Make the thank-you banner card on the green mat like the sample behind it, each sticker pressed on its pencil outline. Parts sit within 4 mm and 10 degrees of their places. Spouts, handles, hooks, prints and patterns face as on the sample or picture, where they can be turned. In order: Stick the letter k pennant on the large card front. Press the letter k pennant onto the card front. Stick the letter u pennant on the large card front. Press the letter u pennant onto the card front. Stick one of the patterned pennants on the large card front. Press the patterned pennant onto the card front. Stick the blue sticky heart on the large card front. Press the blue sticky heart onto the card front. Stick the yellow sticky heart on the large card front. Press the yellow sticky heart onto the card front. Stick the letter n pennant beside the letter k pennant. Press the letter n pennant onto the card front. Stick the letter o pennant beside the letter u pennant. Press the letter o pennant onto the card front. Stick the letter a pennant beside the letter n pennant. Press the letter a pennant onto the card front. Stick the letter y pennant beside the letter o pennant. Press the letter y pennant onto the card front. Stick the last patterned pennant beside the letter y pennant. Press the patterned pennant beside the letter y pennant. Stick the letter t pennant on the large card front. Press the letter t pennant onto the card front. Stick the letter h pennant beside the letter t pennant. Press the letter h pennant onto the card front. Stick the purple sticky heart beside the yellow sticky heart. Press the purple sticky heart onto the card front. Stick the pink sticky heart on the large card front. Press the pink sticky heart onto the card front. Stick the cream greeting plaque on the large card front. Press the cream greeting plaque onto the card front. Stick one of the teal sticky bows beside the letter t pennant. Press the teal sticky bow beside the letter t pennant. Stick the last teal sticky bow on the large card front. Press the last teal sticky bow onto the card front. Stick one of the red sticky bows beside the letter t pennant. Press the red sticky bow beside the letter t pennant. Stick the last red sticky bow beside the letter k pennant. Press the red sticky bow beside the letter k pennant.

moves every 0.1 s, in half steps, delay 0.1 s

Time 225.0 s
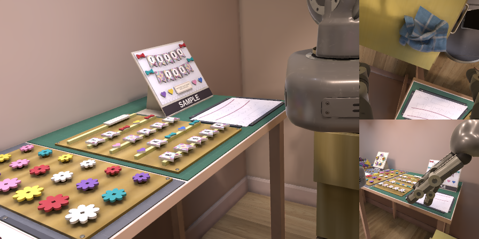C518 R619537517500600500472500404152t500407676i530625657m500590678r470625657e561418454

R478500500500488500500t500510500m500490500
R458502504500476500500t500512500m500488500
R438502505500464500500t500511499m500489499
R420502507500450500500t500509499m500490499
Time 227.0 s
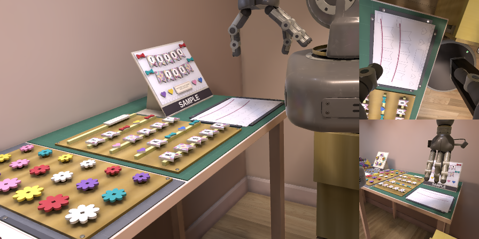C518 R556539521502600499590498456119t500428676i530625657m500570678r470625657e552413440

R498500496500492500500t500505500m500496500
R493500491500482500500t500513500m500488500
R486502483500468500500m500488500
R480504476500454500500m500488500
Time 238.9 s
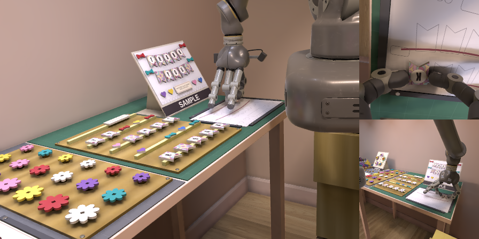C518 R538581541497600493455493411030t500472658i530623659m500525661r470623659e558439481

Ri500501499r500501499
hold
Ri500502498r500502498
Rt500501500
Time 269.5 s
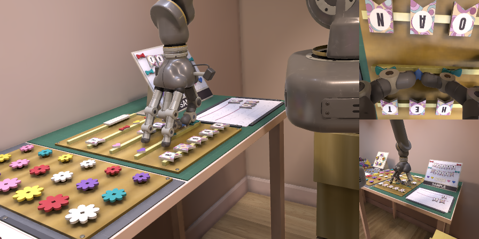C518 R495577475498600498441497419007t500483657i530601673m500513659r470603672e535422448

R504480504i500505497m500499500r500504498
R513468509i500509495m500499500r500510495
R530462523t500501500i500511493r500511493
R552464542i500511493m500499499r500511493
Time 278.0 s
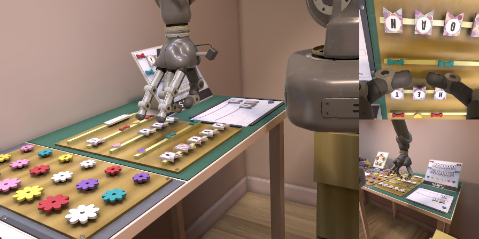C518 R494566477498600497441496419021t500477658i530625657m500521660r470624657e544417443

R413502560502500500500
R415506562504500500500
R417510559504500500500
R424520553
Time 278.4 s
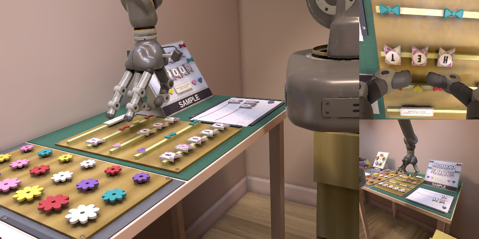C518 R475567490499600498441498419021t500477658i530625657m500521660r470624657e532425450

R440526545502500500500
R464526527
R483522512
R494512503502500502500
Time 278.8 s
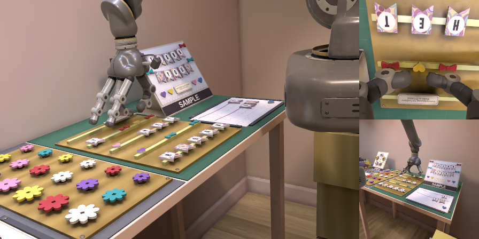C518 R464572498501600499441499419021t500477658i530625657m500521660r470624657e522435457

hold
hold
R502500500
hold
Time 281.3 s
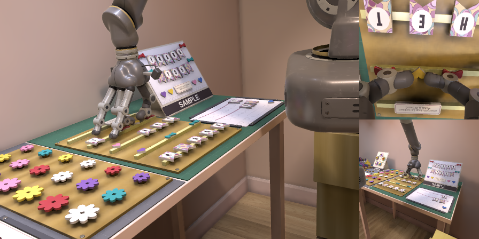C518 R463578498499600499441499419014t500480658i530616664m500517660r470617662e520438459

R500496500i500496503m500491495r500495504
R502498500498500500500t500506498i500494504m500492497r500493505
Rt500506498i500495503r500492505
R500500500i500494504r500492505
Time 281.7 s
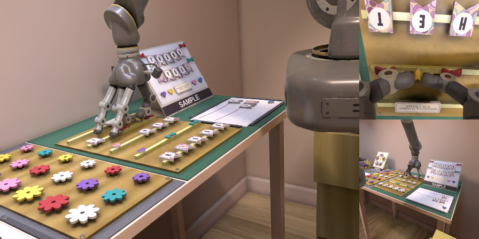C518 R463577498498600498441498419008t500482657i530613667m500513658r470612667e521438460

Ri500492505r500492505
Rt500503499i500492505m500496499r500492505
Rt500502499m500497499r500492504
R500496500t500501500i500499500m500499500r500499500
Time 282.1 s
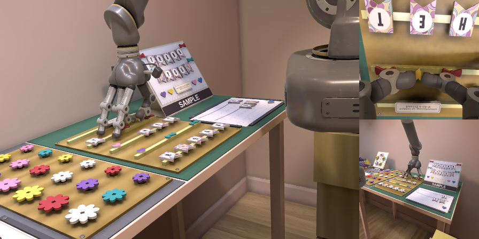C518 R463577498498600498441497419007t500483657i530605672m500513659r470602673e521438460

R500488500i500503498r500506496
R504478500t500500499i500507495m500499500r500512494
R512464499t500500499i500509494m500499499r500513493
R536458493i500510493r500511493
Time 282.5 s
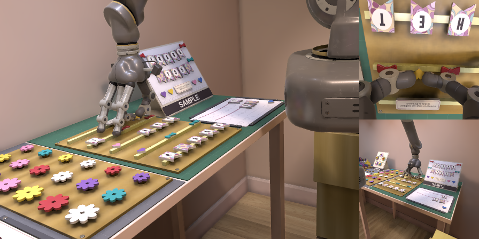C518 R463575498498600498441497419009t500483658i530605671m500515660r470604671e522436459

R565460484498500500500t500501500i500509494m500499499r500508494
R587470480496500502500i500507495r500506495e558452475
R599484479494500503500i500505496r500505496
R603494479494500503500
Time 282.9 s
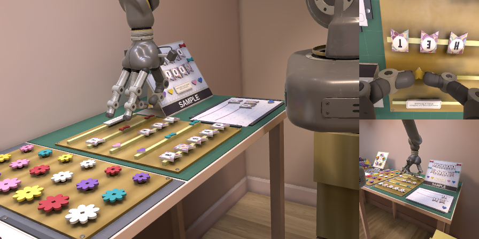C518 R476567495497600497441496419011t500481658i530616664m500516661r470616664e533427454

R603500483492500505500
R605500489490500505500
R606500497490500505500
R607500503490500505500i500500501
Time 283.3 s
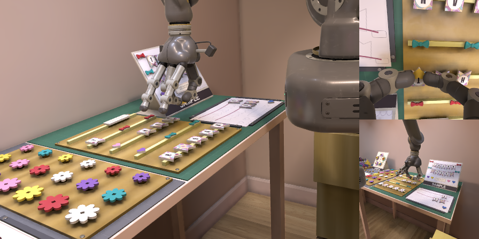C518 R499566491494599492442490420011t500481658i530619661m500516661r470619662e547420453

R605500509490500505500
R604504515490500505500
R602512521490500505500i500500499
R592526520492500505500
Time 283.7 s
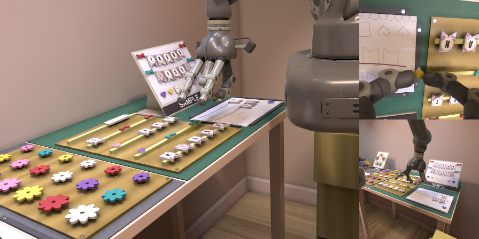C518 R523566493489598485442482420011t500481659i530619662m500516661r470619662e561418454

R572540516494500505500
R545544508496500502500i500504497m500497499r500499501
R520536504496500500500
R506522501t500502499
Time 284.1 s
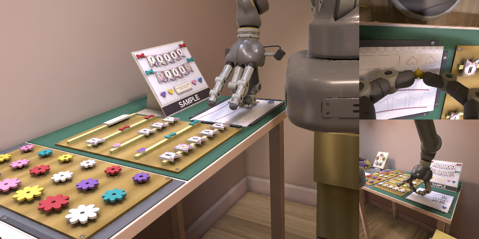C518 R539574496485597480443475421011t500481659i530615665m500516661r470619662e569422462

R500510502
Rm500498499
Rt500501499i500502498r500501499
Rr500502499
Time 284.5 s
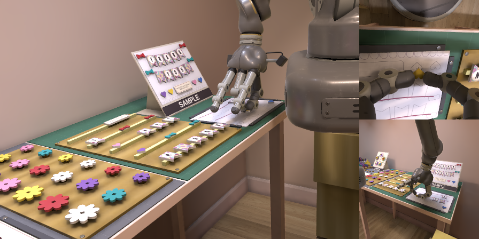C518 R539577497485597479443475422011t500481659i530620661m500516661r470618663e569424465

R500502498r500502498
R500508498
R500512498t500502499
R500512500r500500501
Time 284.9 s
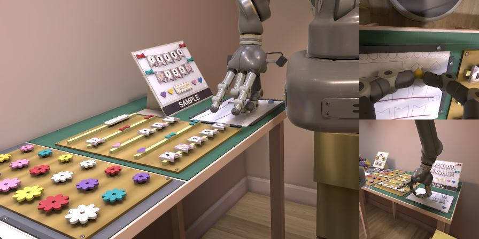C518 R539578496485597479443475422012t500481658i530618662m500516661r470619661e569425466

R500510500i500503498r500499501
R498506500
R498504500r500498501
R500502500
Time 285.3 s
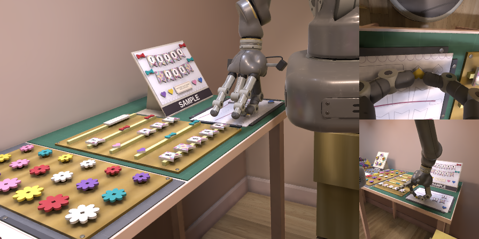C518 R539580497485597479443475422012t500481658i530620661m500516661r470619662e569426468

Rt500501499i500499500m500499499
Rt500499500i500499501m500499500r500501499
Rt500498500m500502500
Rt500497500m500503500
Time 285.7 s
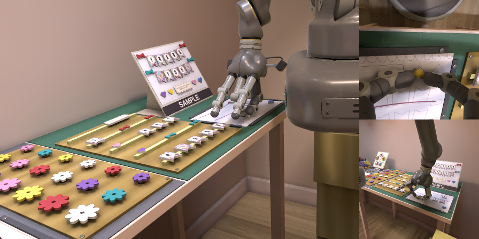C518 R539580497485597480443475422012t500481658i530620661m500516661r470618662e569426468

Rt500496500m500504500
Ri500501499m500505500r500502499
Ri500503497m500503499r500504497
Ri500504497r500504497
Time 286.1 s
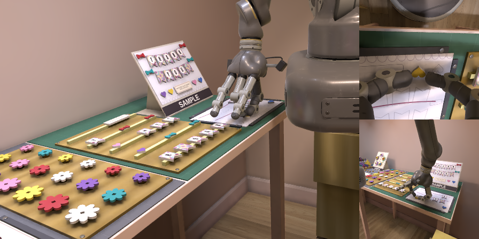C518 R539580497485597480443475422020t500477659i530620661m500520661r470619661e569426468

Rt500499499i500505496r500503497
Rr500503498
hold
hold
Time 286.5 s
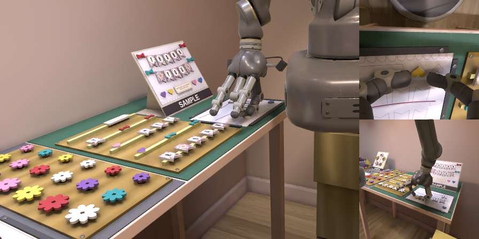C518 R539580497485597480443475422022t500476658i530624658m500521660r470623658e569426468

R500492500506500495500i500502498
R498486496511500493500
R491488485511500493500
R488496473507500493500
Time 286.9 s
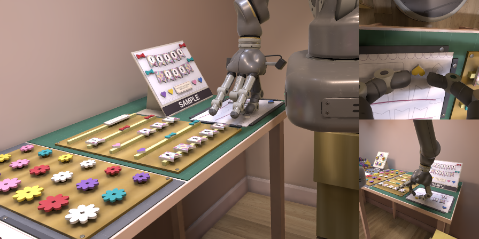C518 R539579496488598484443480421022t500476657i530623659m500521660r470625657e567424465

R486504473i500503497
R488508477
R495510488
R498512496
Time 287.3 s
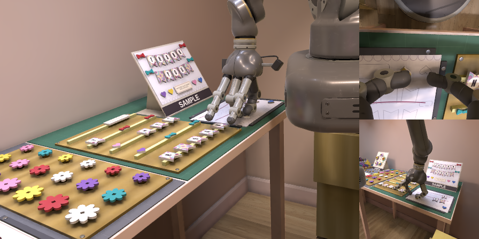C518 R536579491491599487442484420022t500476657i530623659m500521660r470625657e563422461

R498514500500500500500t500500501
R500514500
hold
Rt500498504
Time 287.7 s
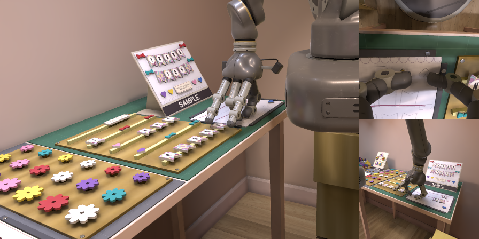C518 R536581491491599488442485420020t500478655i530622659m500521660r470625657e562423462

R498510496
Rt500497505
R498508496t500496505
R498498496t500496506
R498490496t500491505m500504500
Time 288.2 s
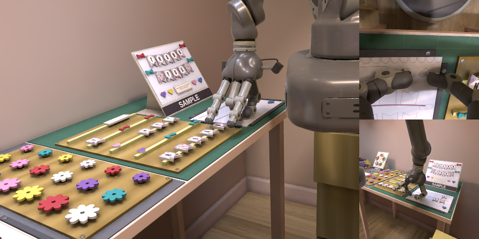C518 R536580491491599488442485420021t500478657i530622659m500521660r470625657e562423462

R500486498t500491504
R500486500t500492501
R500484500500506500500t500499498
R498484498500512500500t500502497
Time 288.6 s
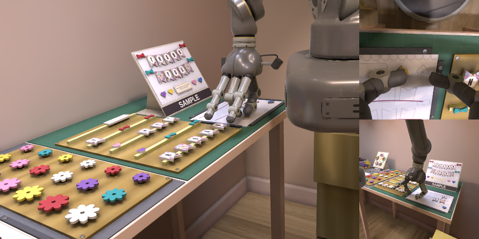C518 R536577491491599487442485420033t500469661i530622659m500525660r470625657e563421460

R496482496500520500500
R496480496502530500500
R493480493502540498500
R491480489502548498500
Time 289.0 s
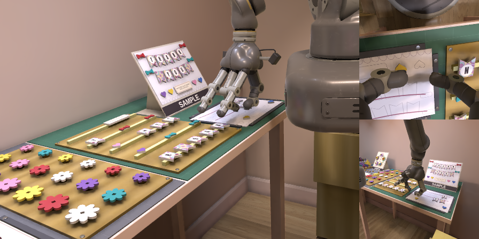C518 R535573490489599490427486433031t500471658i530622659m500525660r470625657e563418455

R487480485502556498500
R484482483502564498500
R480486482500570498500
R480492480500572496500
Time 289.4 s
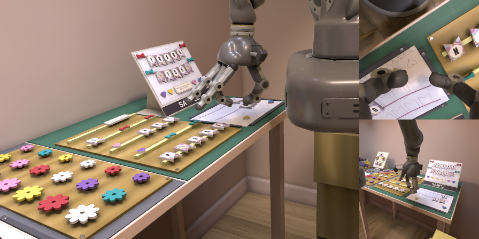C518 R532569487488599497405488472031t500472658i530622659m500525660r470625657e560414446

R480496480500574496500
R480496480500574496500
R480498482500574496500
R480500482498576496500
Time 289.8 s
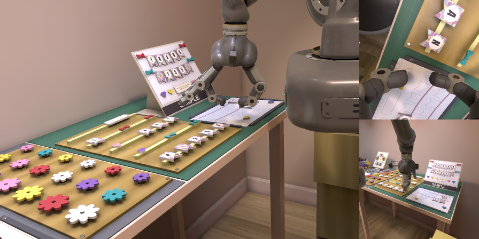C518 R528568482491600503405491529031t500472658i530622659m500525660r470625657e555412438

R480500482498576496500
R481502484498576498500
R481504484498578498500
R483506483498582498500
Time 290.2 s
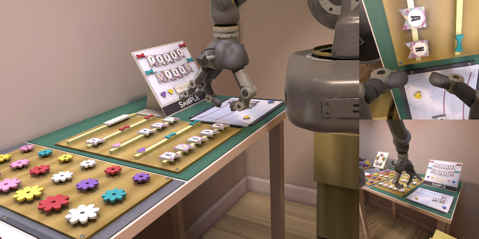C518 R524568479496600505437493577031t500472658i530622659m500525660r470625657e548412433

R483506485496582498500
R487508487496578498500
R489508489496574498500
R491510491496570500500
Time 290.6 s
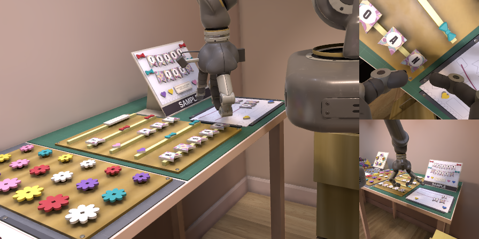C518 R520570475500600504493496600031t500472658i530622659m500525660r470625657e540414429

R494510495496564500500e467512493
R496510496498556500500
R496508498498548502500
R498508498498540502500
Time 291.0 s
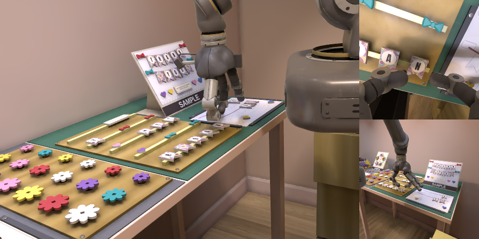C518 R519572474501600501540499592031t500472658i530622659m500525660r470625657e533416428

R500506500498530500500
R500504500500520500500
R500502500500512500500
hold
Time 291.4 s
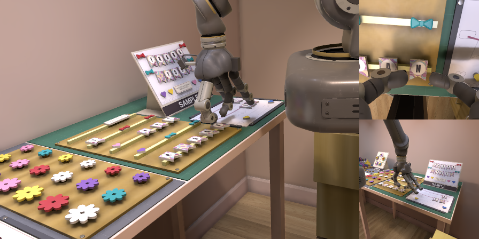C518 R519573474500600500558500581031t500472658i530622659m500525660r470625657e530418428

R500500500
hold
hold
R502508498
R502518498
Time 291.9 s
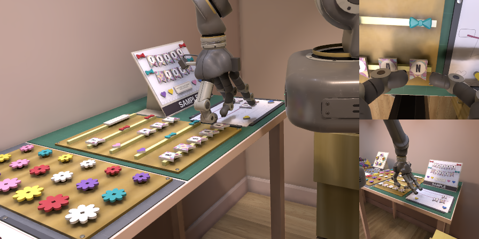C518 R519573474500600500559500581031t500472658i530622659m500525660r470625657e530418428

R502520500
R500518500500500502500
R500514500
hold
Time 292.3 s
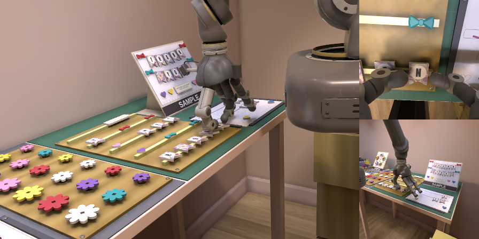C518 R519578474500600500559500581031t500472658i530622659m500525660r470625657e528420431

R500502500
hold
hold
Rt500504500i500502498m500496500
Rm500495500
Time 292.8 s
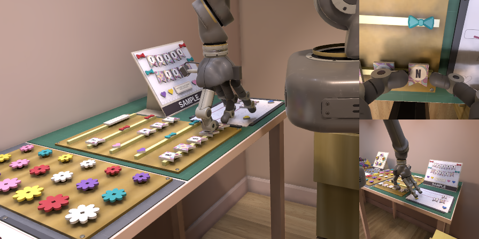C518 R519578474499600500559501581030t500472658i530622659m500525660r470625657e528420432

Rt500504500
Rt500500499m500499500
Rt500501499i500501499m500497498r500498502
Rt500502498i500496503m500495497r500493506
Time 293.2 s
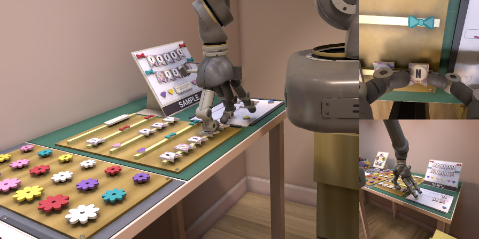C518 R519578474499600500559501581024t500475658i530621660m500521660r470624657e528420432

Ri500492506r500492507
R500500500502506498500t500504499i500492506m500495498r500491507
R500498500502512498500i500495504r500492506
R498498500504512498500i500499501r500492506
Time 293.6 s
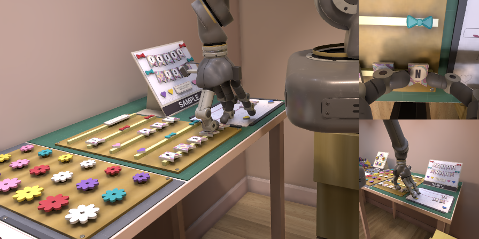C518 R519578474500600500561499579023t500475657i530609669m500520659r470616665e527420432

R500498500506510497500r500492505
R500498498504506498500i500499500m500495499r500493505
Rr500497502
Ri500501499m500496499r500498501
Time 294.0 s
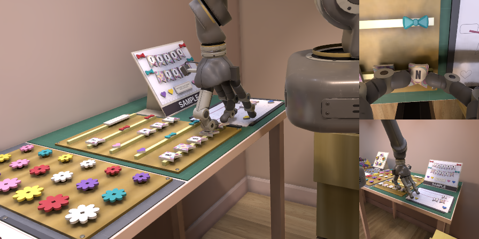C518 R519578474502600503566496575021t500476658i530607671m500519659r470607671e525420428

Ri500505496m500497499r500503498
Rt500502499i500509494m500499499r500507495
R500494500i500511492m500499500r500512492
R500486502t500501500i500512491m500499500r500510492
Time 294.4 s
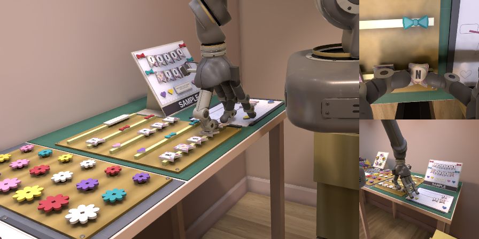C518 R519578474502600503566496575021t500476658i530606672m500520660r470608670e525420428

R503472508i500511492m500499500r500509493
R506462520i500511492r500508494
R510462545i500510492r500508493
R516466571500498498500r500508494
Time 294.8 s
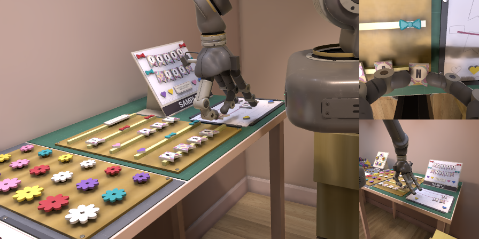C518 R520572476502600503566496575022t500476658i530615665m500520661r470614666e529418425

R522476586500496498500i500505496r500506495
R524484592502494498500m500499499
R524492596502492498500r500505496
R522498596502492498500i500503497
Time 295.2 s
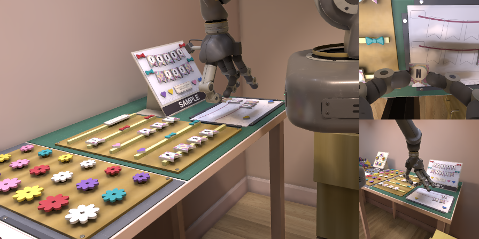C518 R525566496503600504563495577022t500476658i530620661m500521660r470620661e529419431

R522502596504492498500
R524506594506490497500m500498499
R524514592504490498500i500502498r500499500
R522524590504492500500i500502498r500498501
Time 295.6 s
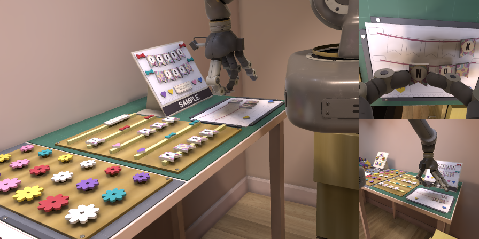C518 R530567518504600506557493582022t500476658i530619662m500521660r470622659e526425444

R516536573504492500500i500502498r500497502
R512542551504494500500t500502499r500496503
R506536528504496500500r500496503
R503526510
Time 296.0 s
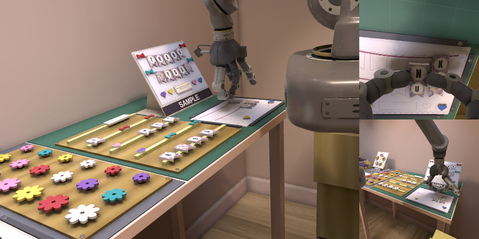C518 R533575532505600507553492584022t500476658i530616664m500521660r470619662e525434458

R502512500i500504497r500498502
R500504498m500497499
Ri500503497r500498501
Rr500498501
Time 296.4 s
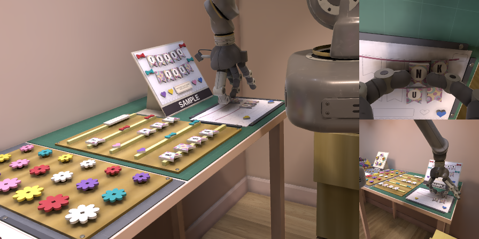C518 R534578533505600508553491585022t500476658i530618663m500521660r470616664e524436461

hold
R498504498
R498512498
R500514500500498500500m500498499r500501499
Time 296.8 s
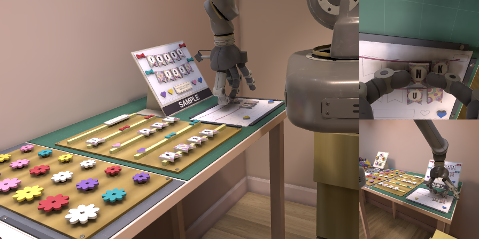C518 R533578533505600508553491585022t500476658i530614666m500520660r470615665e524436461

R500512500i500506495r500502499
R500508500
R500506500
hold
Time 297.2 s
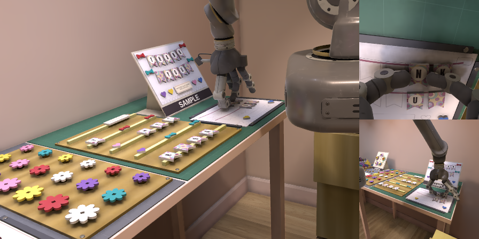C518 R533581533505600508552491585022t500476658i530615665m500521660r470617663e524437462

Rt500501499i500504497
Rt500501500i500501499m500499500
Rt500499500i500499500m500501500
Rt500498500i500499501m500502500
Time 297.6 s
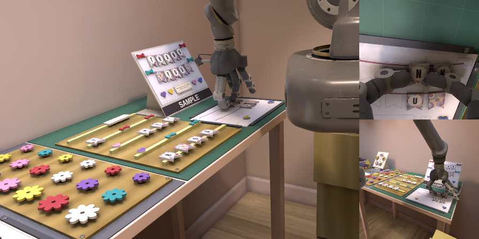C518 R533581533505600508552491585022t500476658i530616664m500521660r470617663e524438462

Rt500496500m500504500
Ri500503498m500504500r500502498
Ri500505496r500505496
Rt500499500i500506494r500506495
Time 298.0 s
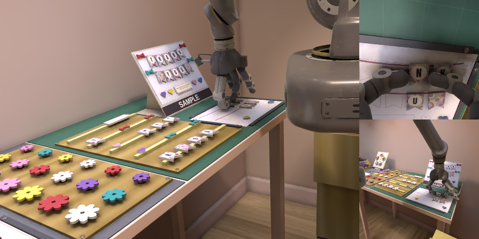C518 R533581533505600508552491585029t500473658i530617664m500524660r470617663e524438462

Ri500506495r500506495
Ri500505496
hold
hold
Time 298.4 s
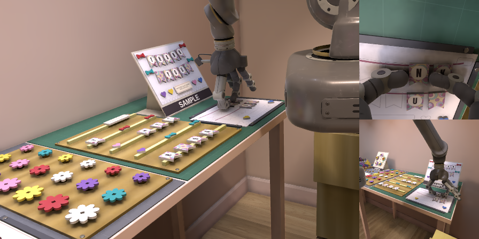C518 R533581533505600508552491585030t500472658i530622660m500525660r470623658e524438462

R500492500i500503497r500501499
R502484502502500500500
R509484513504500498500i500503497
R516490523506500495500i500504496
